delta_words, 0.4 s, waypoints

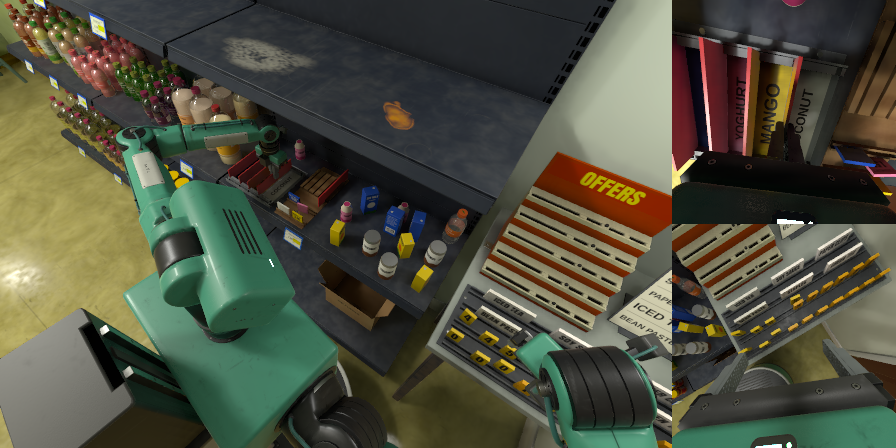R 339 544 108, 35 91 23, 54 0 -84, 110. L -219 873 872, -1 100 -1, 81 0 -59, 3. Base. Camera 916, 1 81 59, 100 -2 0

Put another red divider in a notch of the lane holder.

R away 1 tipaway 0 L down 12 near 1 tipaway 0 close 3 B500500500
